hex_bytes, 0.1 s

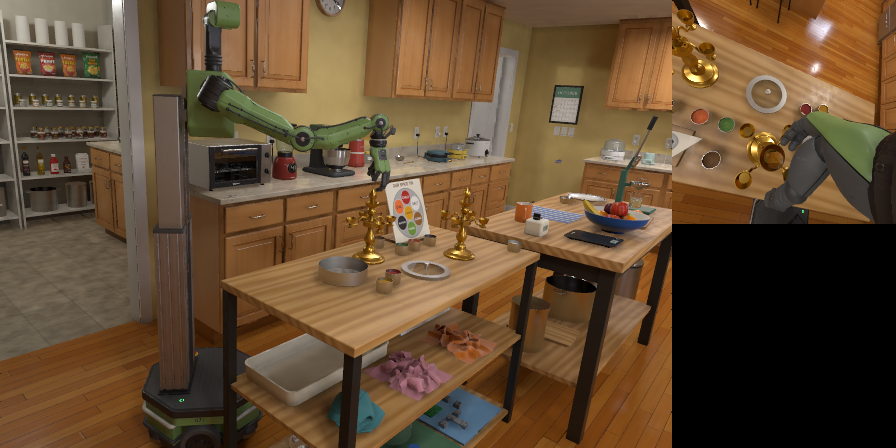R 166 320 1852, -28 83 49, 43 56 -70, 70, tips 15 4 124, 24 89 125, 6 89 125, -10 40 66. Base. Camera 640, 1 26 97, 100 -5 0

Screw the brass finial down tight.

8007E97DB800800800446800800800800800800800800800800800800800800800
